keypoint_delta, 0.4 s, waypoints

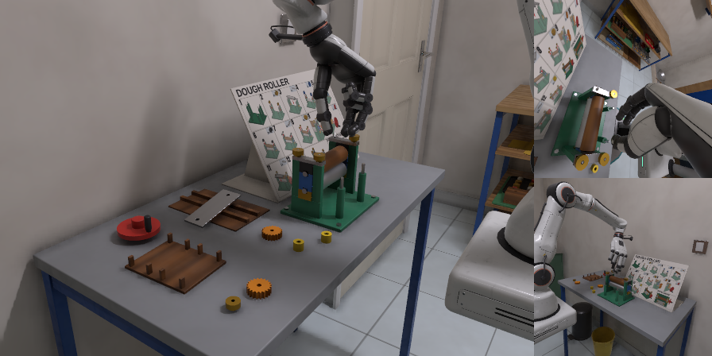R 162 290 1012, -2 94 -33, 88 18 45, 34, tips 22 39 177, 33 94 178, 9 94 178, -14 58 94, -30 55 85. Base. Camera 496, 0 38 93, 100 -1 0

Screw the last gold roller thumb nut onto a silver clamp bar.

R456501471534473448507491474t500500500i500500500m500500500r500500500l501500500
